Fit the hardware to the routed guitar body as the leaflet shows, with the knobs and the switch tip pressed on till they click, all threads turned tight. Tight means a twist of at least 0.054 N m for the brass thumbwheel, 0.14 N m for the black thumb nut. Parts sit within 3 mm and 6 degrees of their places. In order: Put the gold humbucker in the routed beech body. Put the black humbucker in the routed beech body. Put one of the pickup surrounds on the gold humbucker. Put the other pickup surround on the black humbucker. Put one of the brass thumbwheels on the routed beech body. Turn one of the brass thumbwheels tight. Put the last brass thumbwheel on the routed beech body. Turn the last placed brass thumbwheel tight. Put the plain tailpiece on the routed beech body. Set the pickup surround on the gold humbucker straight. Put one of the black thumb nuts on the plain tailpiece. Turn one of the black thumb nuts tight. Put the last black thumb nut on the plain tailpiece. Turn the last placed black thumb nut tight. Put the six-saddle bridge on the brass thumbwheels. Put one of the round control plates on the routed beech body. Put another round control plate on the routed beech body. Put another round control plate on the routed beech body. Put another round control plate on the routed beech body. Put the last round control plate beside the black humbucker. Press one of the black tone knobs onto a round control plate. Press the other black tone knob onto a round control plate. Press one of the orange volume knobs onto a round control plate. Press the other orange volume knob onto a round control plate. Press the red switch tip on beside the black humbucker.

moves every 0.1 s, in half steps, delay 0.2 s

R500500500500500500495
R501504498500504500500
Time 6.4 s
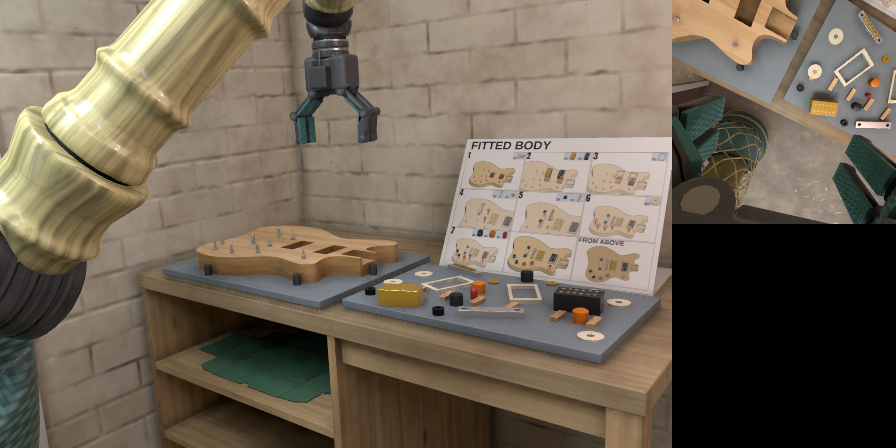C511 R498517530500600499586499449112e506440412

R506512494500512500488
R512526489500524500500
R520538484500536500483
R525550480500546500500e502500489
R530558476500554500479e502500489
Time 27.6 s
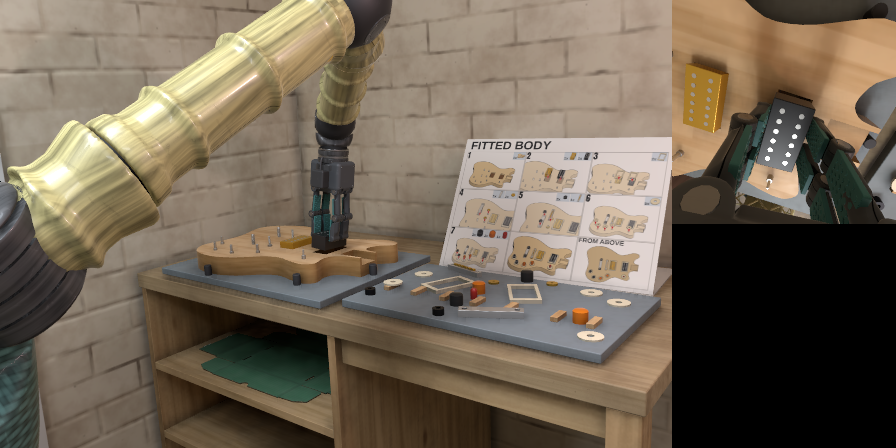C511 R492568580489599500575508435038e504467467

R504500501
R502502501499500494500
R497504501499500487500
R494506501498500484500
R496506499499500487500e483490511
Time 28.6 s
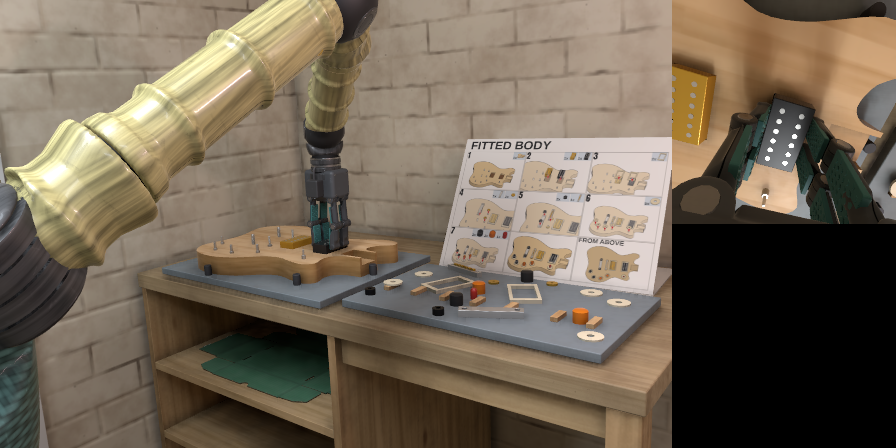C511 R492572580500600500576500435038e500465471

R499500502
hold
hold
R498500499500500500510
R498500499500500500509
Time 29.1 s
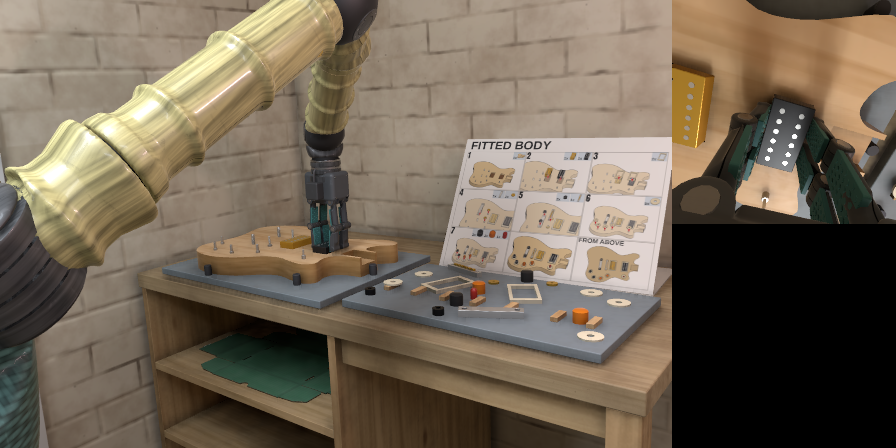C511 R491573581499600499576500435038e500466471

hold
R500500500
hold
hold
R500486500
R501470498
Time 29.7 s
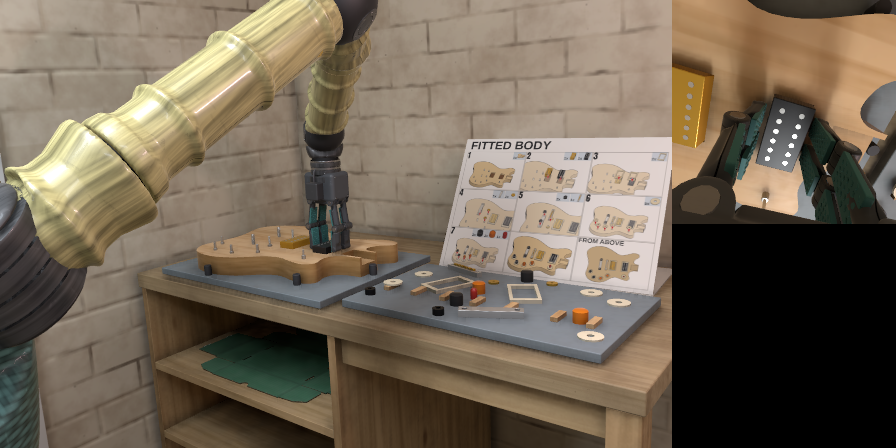C511 R491573580499600499576500435047e500466471

R509456489
R523452477500502500505e510480466
R548464460500510500500e523484450
R569482442500518500508e531486442
R577496433500520500500e534490436
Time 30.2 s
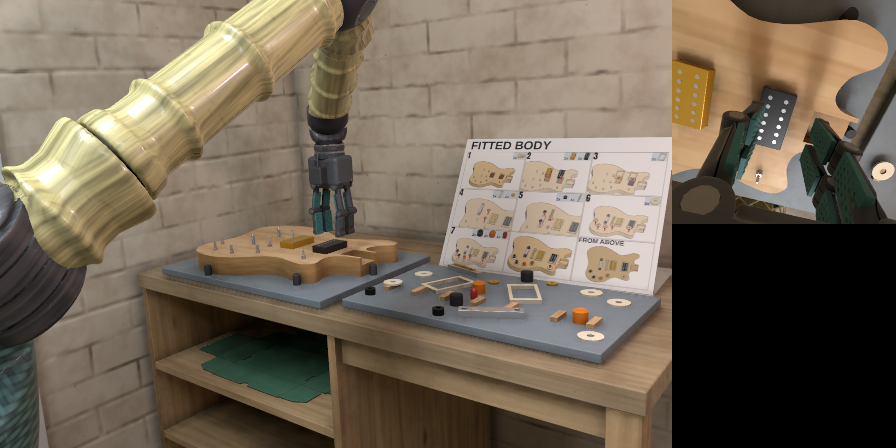C511 R497563575500600500574500432052e502461463

R577498433500518500504e534494436
R577500433498518499500e533498438
R579498434498518499503e531498439
R579500434500516500500e528500439
R577500433500516500500e526500438
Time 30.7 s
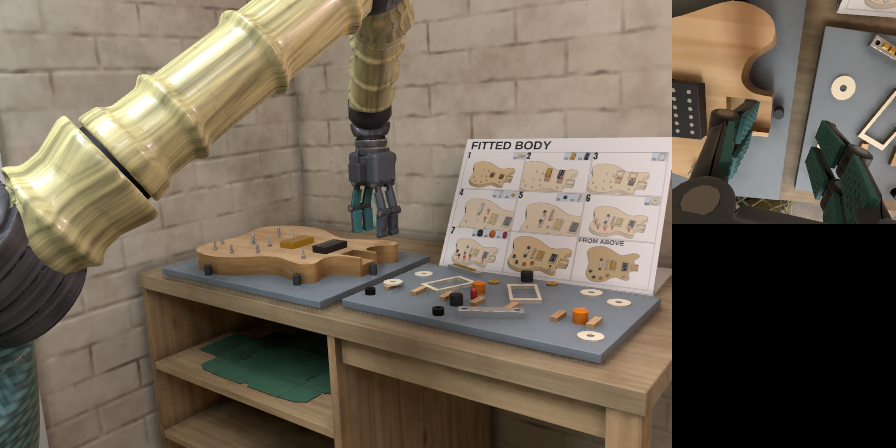C511 R519562557500600500560500420064e512459446

R574502434498518499500e526504443
R573506436498518499500e523506446
R568516444500516500500e521510454
R557526454500514500500e517512466
R539538466498510499500e515516481
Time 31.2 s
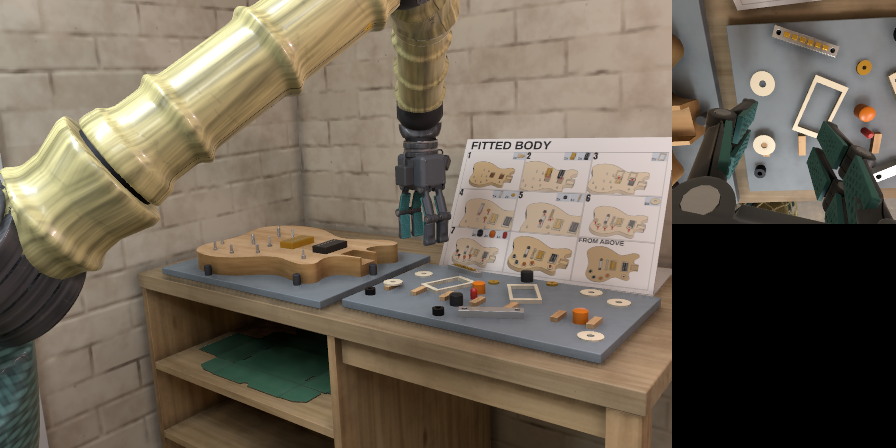C511 R540564540499600500547501412064e519461430

R524544478e514518493
R511538490
R505528496
R500516500
hold
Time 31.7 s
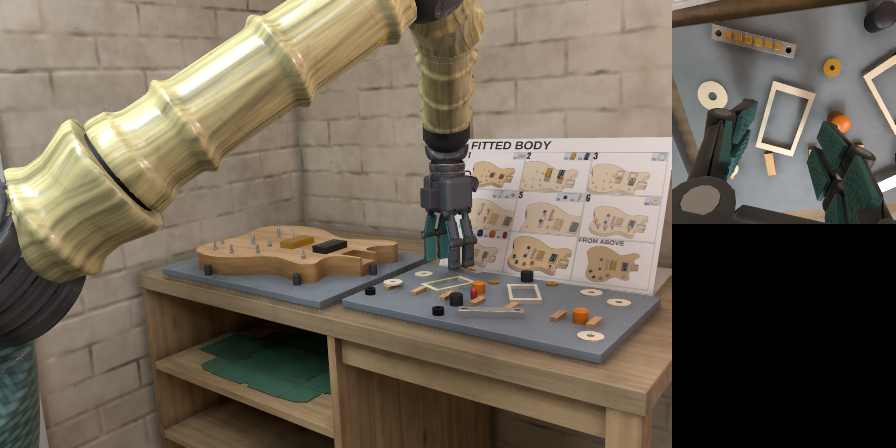C511 R547574534499600500543500410064e522465428

hold
R498498499
R498500499
R500510500
R501520503
R502528504
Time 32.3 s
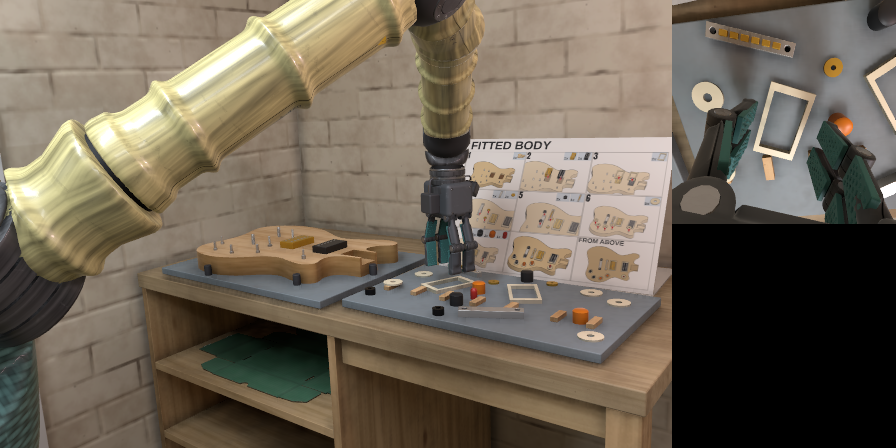C511 R547576534500600500543500410064e523466428

R502528501
R500522500501500498500e506514502
R499516502e506510499
hold
hold
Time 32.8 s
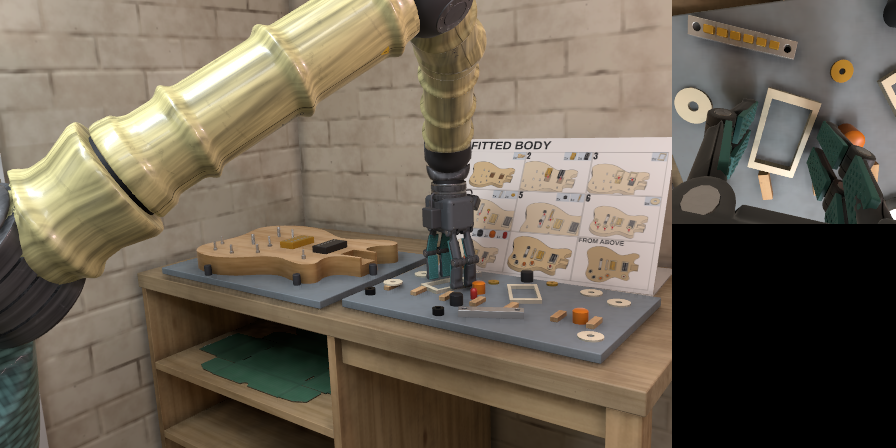C511 R547583535500600500543500410064e524469430

R498500499
hold
R498500499500500500460
R497498501500500500460
R499498502500500500460
R500498500500500500460
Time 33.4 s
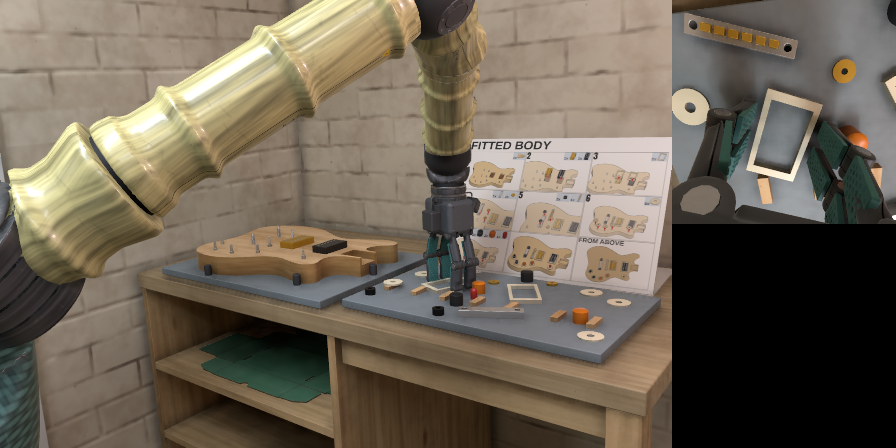C511 R547583534500600500543500410056e524469430

R498500499500500500490
R498500499500500500490
R499498502500500500490
R499498502
hold
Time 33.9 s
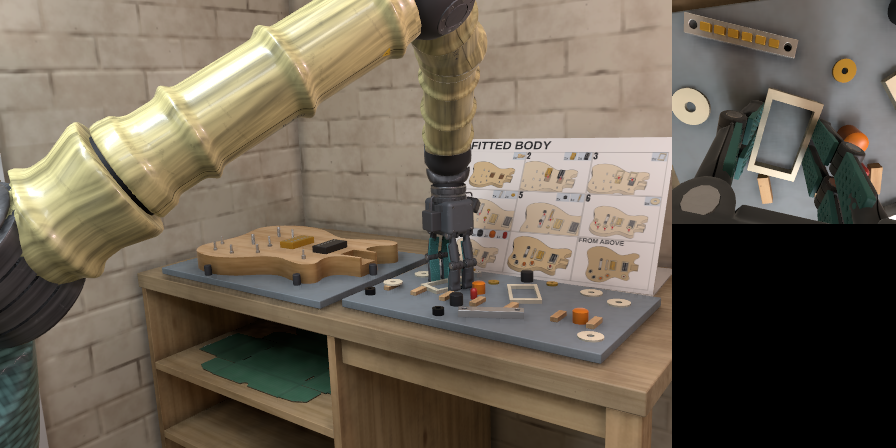C511 R547583534500600500543500410051e524469430

hold
hold
R498486499
R498468499
R497446501
R491428506e489476488
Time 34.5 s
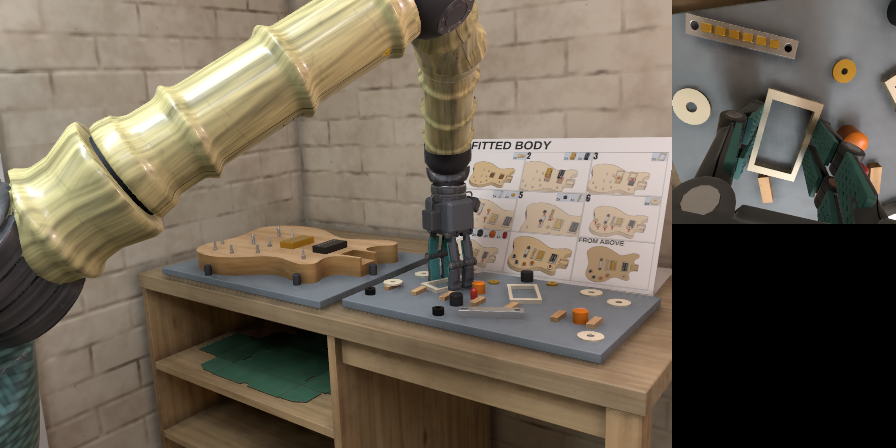C511 R547581534500600500543500410051e523467429

R473424523497496501500
R455432540497492501500
R434456557497490501500e470478545
R424480565496488499500e470488560
R422496568496486499500e471494567
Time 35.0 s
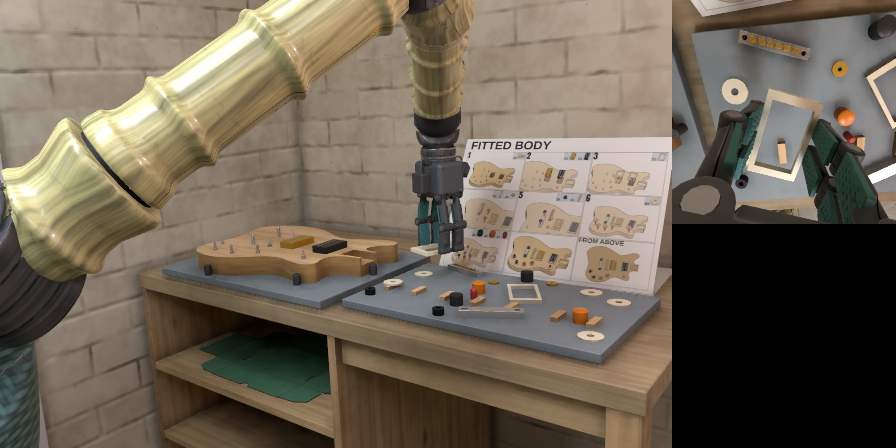C511 R540563541500600499546499411051e517460433

R421500570497486501500e469496568
R421498570498488499500e468498567
R419500569498488499500e465500568
R419500569497486501500e462504569
R422500568497486501500e462506569
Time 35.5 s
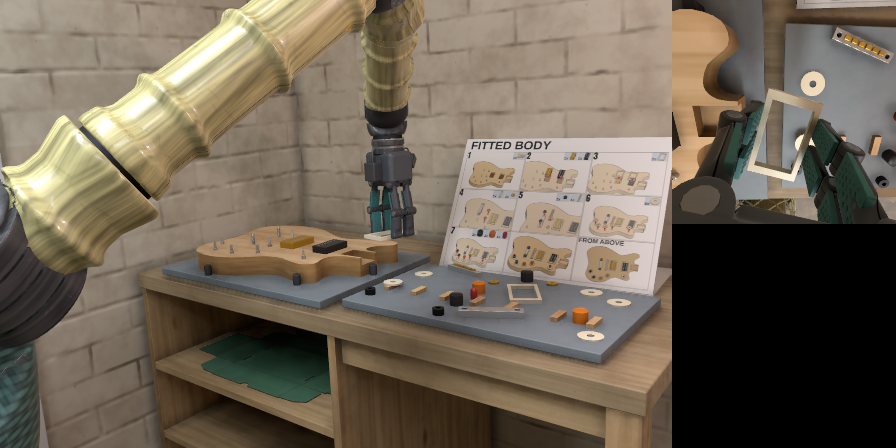C511 R518562559501600495557496418051e508459452

R422500568497488501500e461508567
R422498568497488501500e458510568
R420500567498488499500e455512569
R420500567498486499500e453516567
R422502568497486501500e451520568
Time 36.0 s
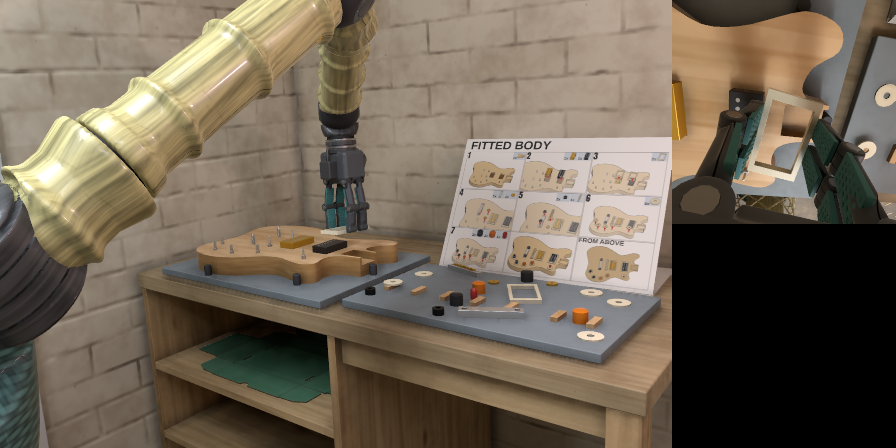C511 R496562578502600492567493426051e496462472

R427504564497486501500e450522565
R435510555498488499500e457522555
R448516543498492499500e466522545
R468518527
R484520513
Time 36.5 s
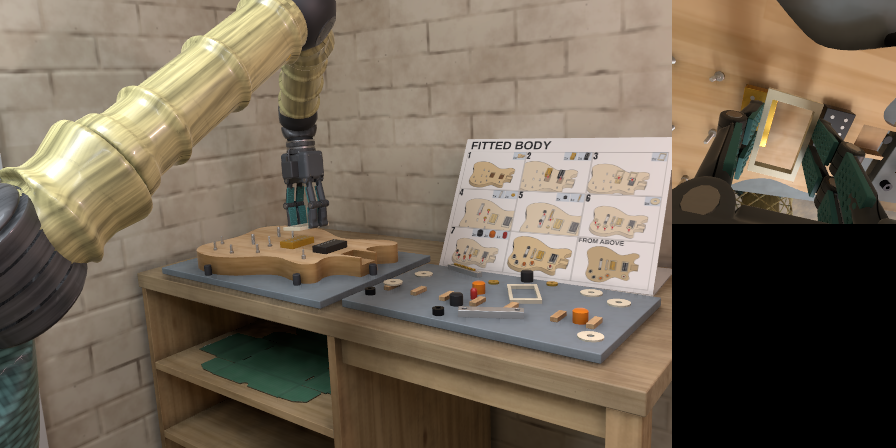C511 R477564595503599489575490435051e483468489

R495512504
R499502502
hold
hold
R500504500
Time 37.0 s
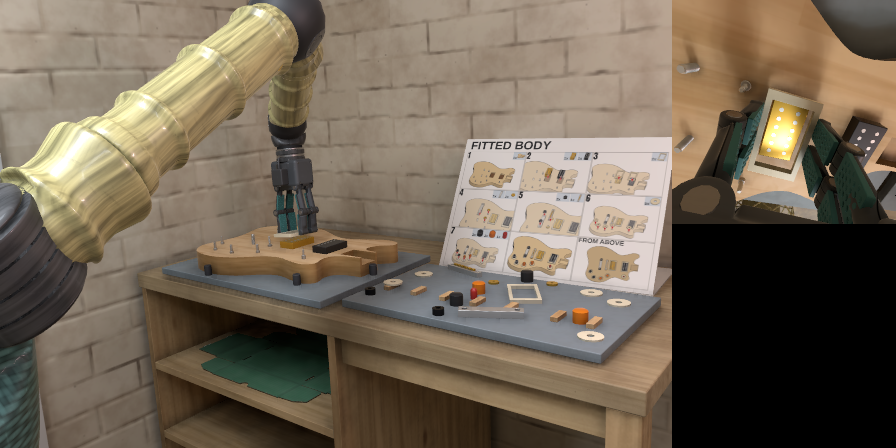C511 R474567598503599490576491435051e482469491

R500508500
R500508500
R500506500
R499502497
R500502493502500501500
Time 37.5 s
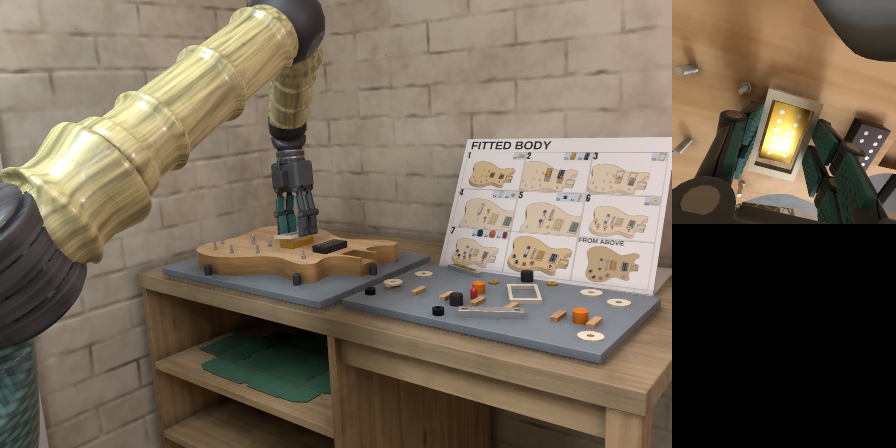C511 R474569598503599490576491435051e482470491

R500502493506500502500
R501502496512500503500
R499504497514500504500
R501506498512500503500
R500512500
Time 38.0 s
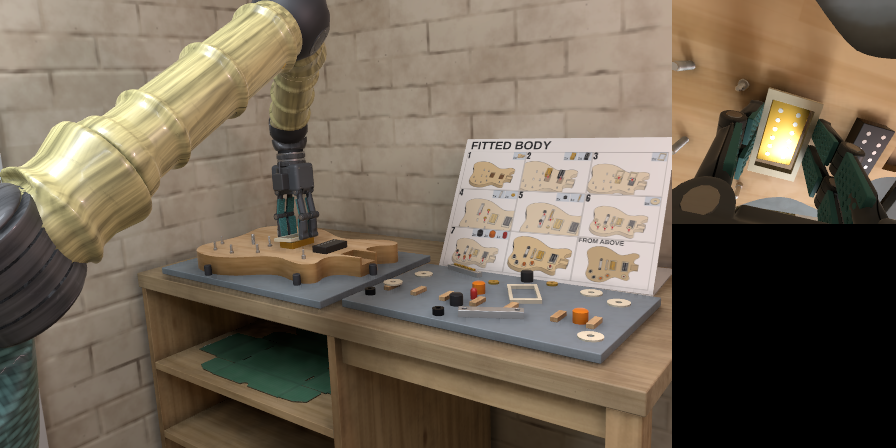C511 R474570597502600496576496435051e486468487

R499516502502500501500
R499514502
R500508500
hold
hold
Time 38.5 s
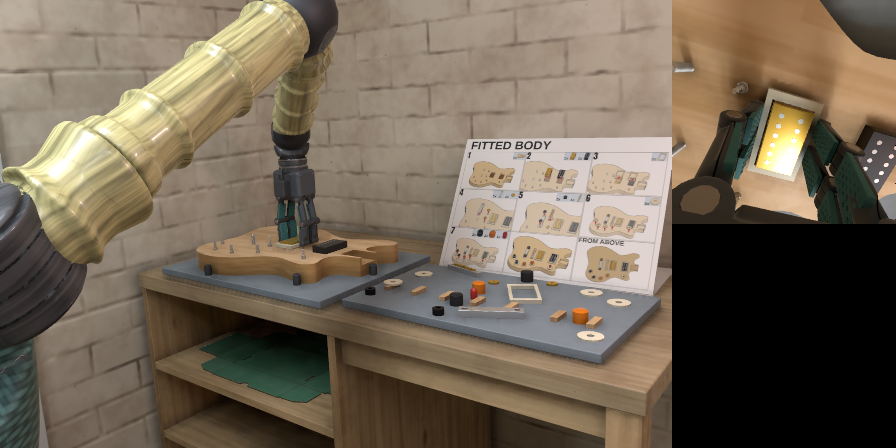C511 R474573597500600500576500435051e487469487

hold
R500486500e505500496
R500472500
R502452497
R508440491
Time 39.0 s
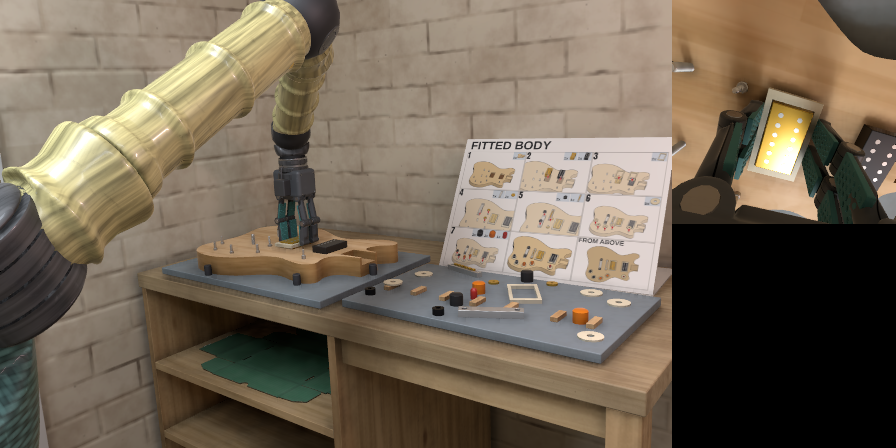C511 R474570597500600500576500435051e488468486

R534450470
R563472448e542482444
R578488439e554490435
R579496437e551492437
R577498438e547494440
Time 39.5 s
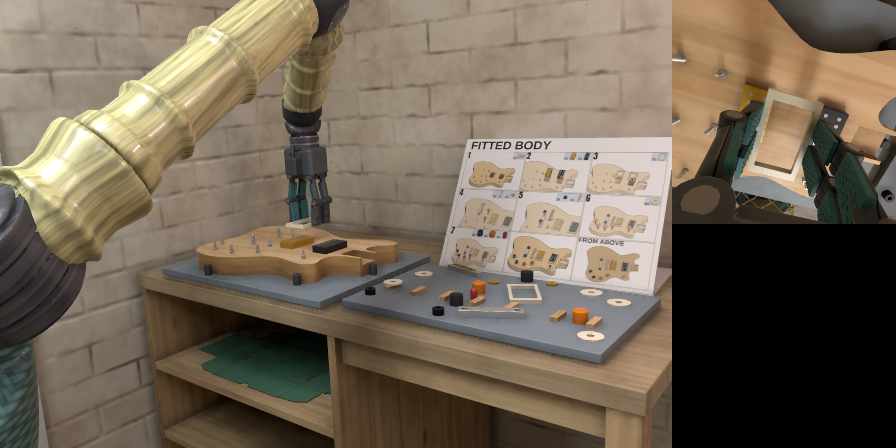C511 R486560587500600500576500435051e495462474

R577498438e543496438
R578500436e541498438
R578502436e541500438
R577498438e539500437
R577498438e536502438
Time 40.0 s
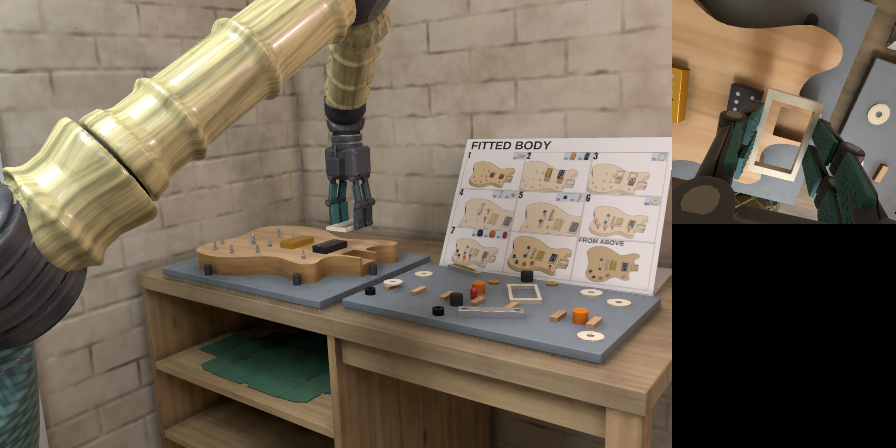C511 R508560570500600500576500435051e507461456

R578500436e535506439
R578500436e533508438
R578500436e531508439
R575502437e528510442
R572510442e528514447
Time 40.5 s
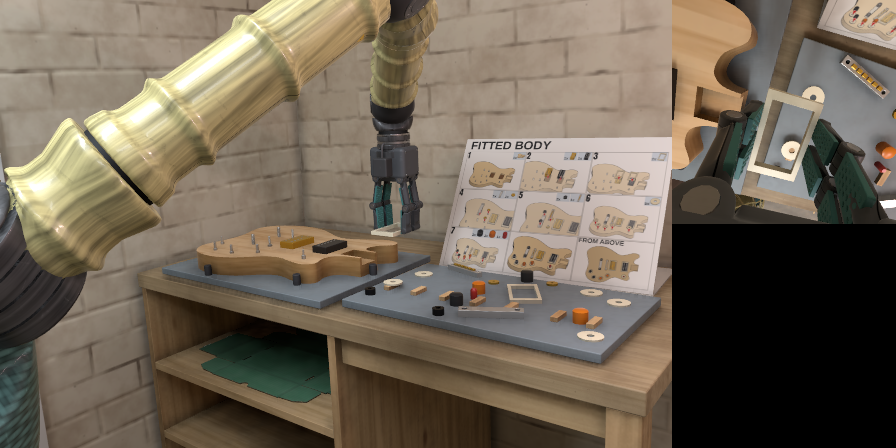C511 R530560552500600500576500435051e517463439

R566524447e525518454
R551536459e523522469
R536544471
R522550481
R511552490
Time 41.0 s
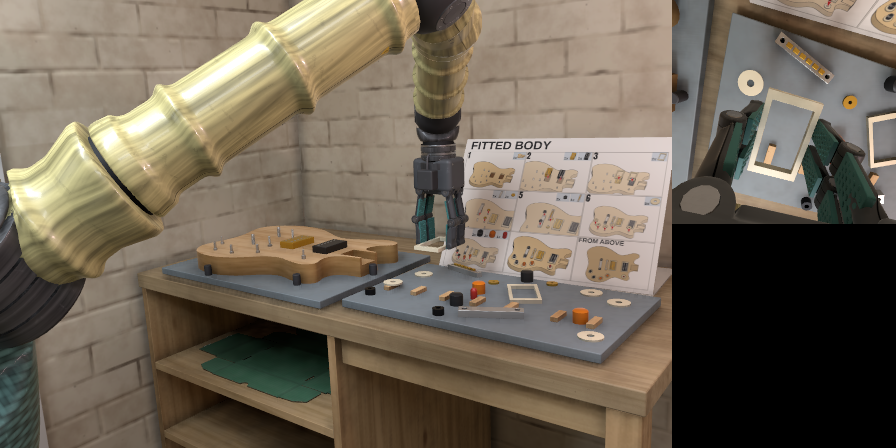C511 R546568540500600500576500435051e524468428

R505542496
R501530498
R500516500
R498510499
R498510499
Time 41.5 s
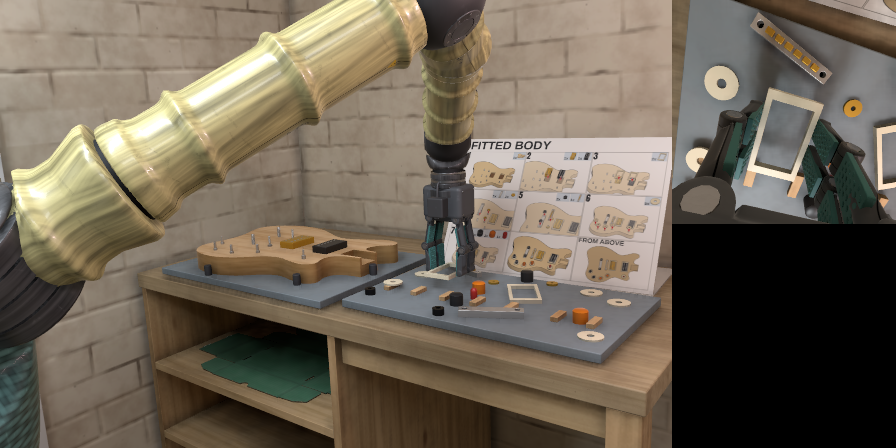C511 R548578538500600500576500435051e526472430

R499512502
R499510502e506512499
R499510502e505510496
R498510499
R498508499
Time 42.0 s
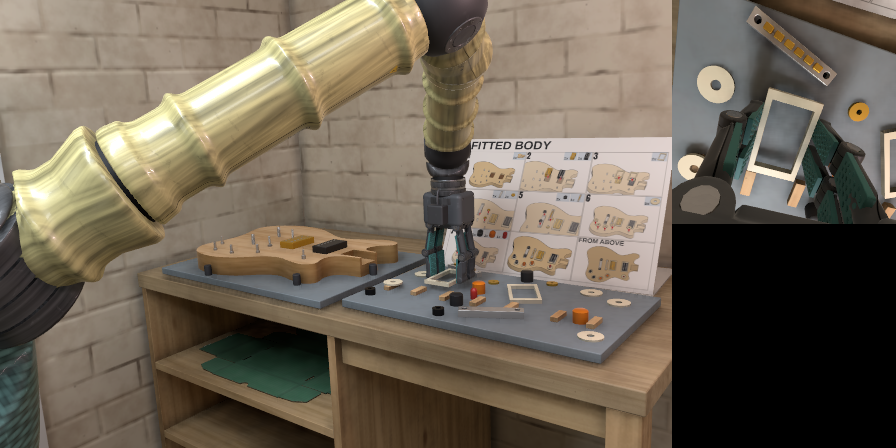C511 R548581538500600500576500435051e527474430

hold
hold
hold
R499500502500500500510
hold
hold
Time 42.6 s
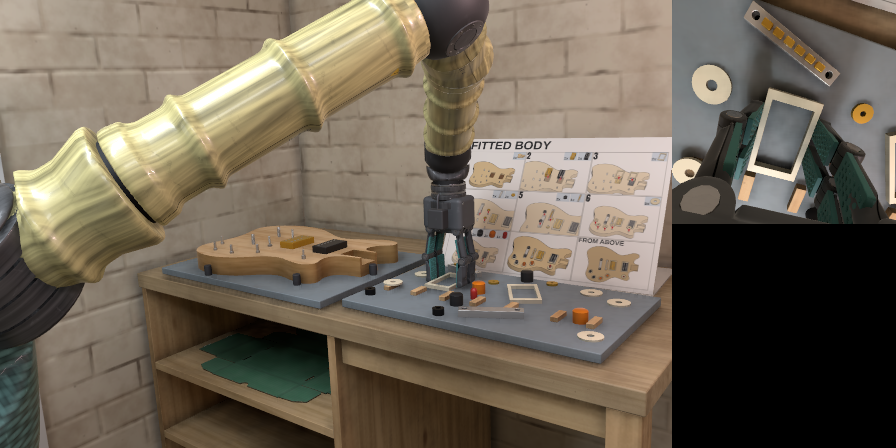C511 R548582538500600500576500435051e527474431

R498498499
R498494499
R500486500
R500478500
R497470501
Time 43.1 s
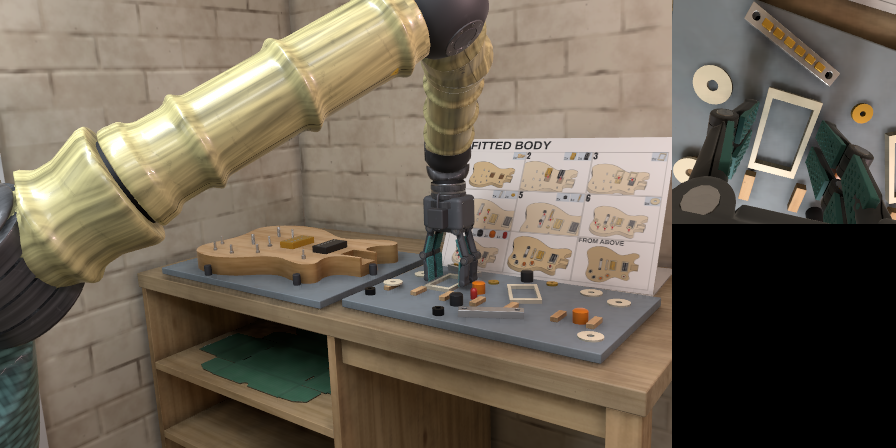C511 R548581538500600500576500435061e526474430

R497470501
R498478499
R500486500
hold
hold
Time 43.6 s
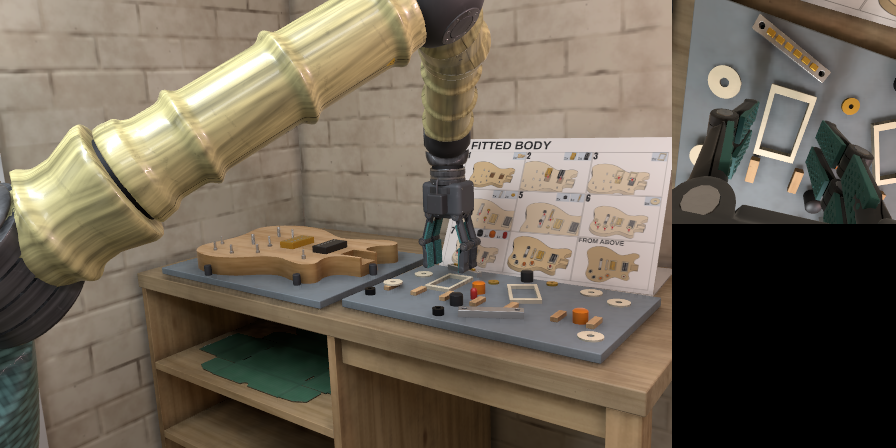C511 R548575538500600500576500435061e525471429

hold
hold
R498490499
R498484499500500500503
R495488497
R493498496
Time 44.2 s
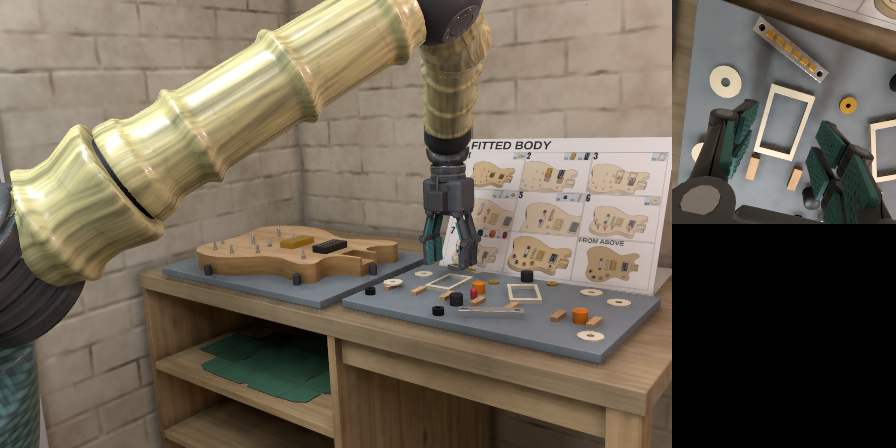C511 R548573538500600500576500435061e525470428

R495508497e506508494
R497512498
R498510499
hold
hold
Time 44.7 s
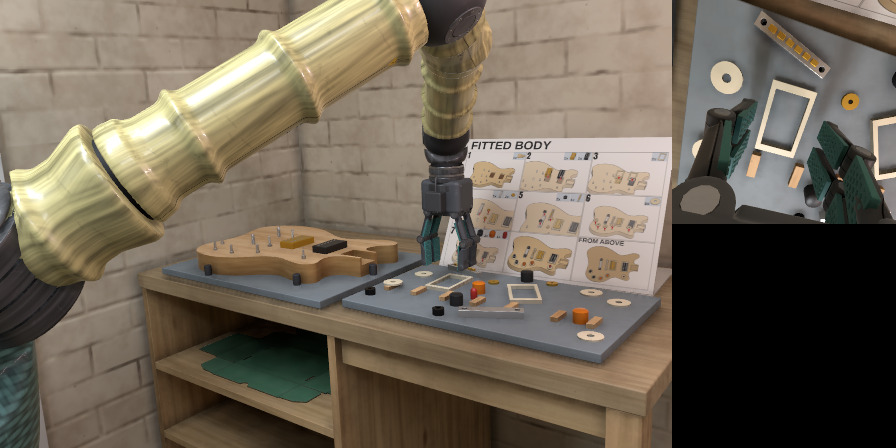C511 R547575537500600500576500435064e526471428

hold
R500510500
R500522500
R500530500
R498530499
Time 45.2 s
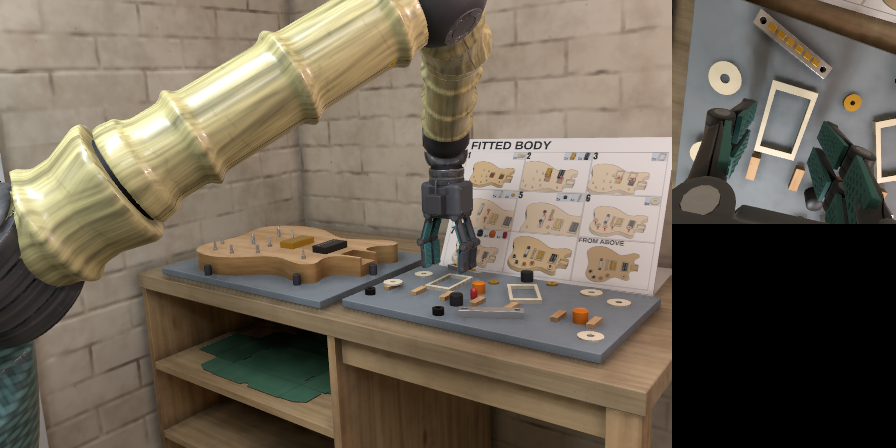C511 R547577537500600500576500435064e526472428

R498524499
R498516499
R499508502
hold
hold
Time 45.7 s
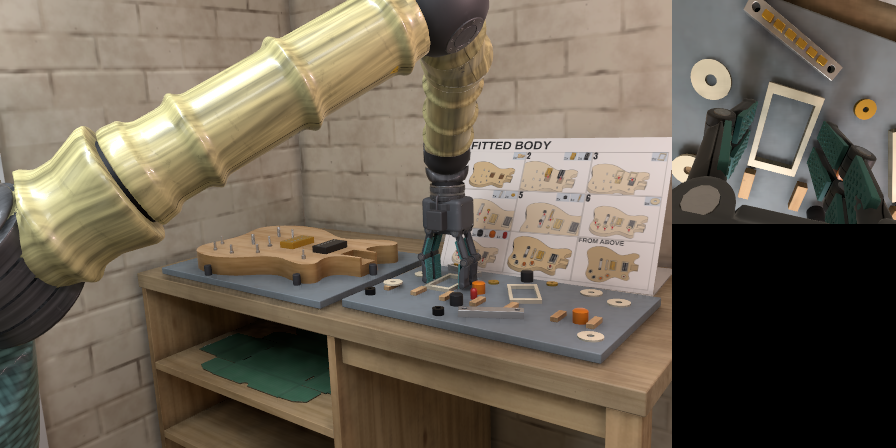C511 R547583537500600500576500435064e527474430

R498498499
hold
hold
R499498502500500500460
R497498501500500500460
R498498499500500500460
